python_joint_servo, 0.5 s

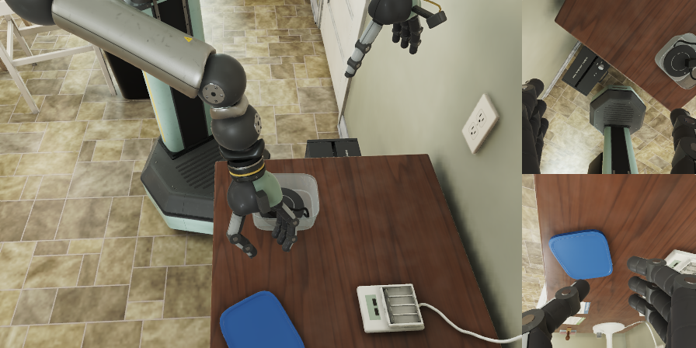R joints 93 28 -112 69 -55 -12 54, 753 -238 152, 45 -7 -89, 20 98 2, 40, tips 0 -30 145, 23 27 147, 0 28 147, -23 28 147. L joints 119 14 -122 73 -75 34 -124, 627 128 324, 0 0 -100, 0 -100 0, 126, tips 0 76 145, 23 -74 147, 0 -74 147, -23 -74 147. Torso joints 761. Camera 1020 -442 813, -48 35 -80, 59 81 0
right.servo_j([1.619, 0.484, -1.954, 1.204, -0.952, -0.208, 0.935])
right.gripper.move(0.040)
right.move_thumb(0.000, -0.030, 0.145)
right.move_index(0.023, 0.027, 0.147)
right.move_middle(0.000, 0.028, 0.147)
right.move_ring(-0.023, 0.028, 0.147)
left.servo_j([2.078, 0.237, -2.132, 1.281, -1.304, 0.589, -2.159])
left.gripper.move(0.126)
left.move_thumb(0.000, 0.076, 0.145)
left.move_index(0.023, -0.074, 0.147)
left.move_middle(0.000, -0.074, 0.147)
left.move_ring(-0.023, -0.074, 0.147)
torso.move(0.761)

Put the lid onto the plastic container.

right.servo_j([1.417, 0.461, -2.038, 0.883, -0.446, -0.247, 0.774])
right.move_thumb(0.000, -0.029, 0.145)
left.servo_j([2.081, 0.238, -2.131, 1.283, -1.306, 0.590, -2.159])
torso.move(0.760)
